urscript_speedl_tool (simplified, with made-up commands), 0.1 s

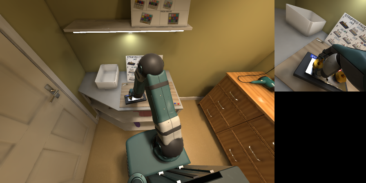R -67 752 527, -21 98 -1, -12 -1 99, 28, tips 13 25 124, 24 68 125, 6 68 125. Base. Head -12 52. Camera 821, 0 78 62, 100 0 0

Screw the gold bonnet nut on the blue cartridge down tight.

speedl(in_tool([-0.008, -0.001, -0.004, -0.56, 1.35, 1.17]), a=5)
rq_move(220)
set_thumb([0.000, 0.000, 0.000])
set_index([0.000, 0.000, 0.000])
set_middle([0.000, 0.000, 0.000])
set_base([0.000, 0.000, 0.00])
set_head([0.00, 0.00])
